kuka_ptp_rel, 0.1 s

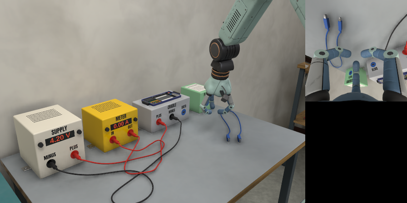R joints 20 27 108 -2 27 -39, 472 -190 96, 16 -12 -98, 92 37 11, 27, tips 0 -22 132, 18 11 133, -18 11 133. Torso joints 276. Base. Camera -104 636 514, 69 -62 -36, -67 -74 0

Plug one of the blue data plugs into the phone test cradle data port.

PTP_REL {A1 1.12, A2 1.89, A3 -3.69, A4 1.55, A5 6.72, A6 -8.47}
GRIP(27.2)
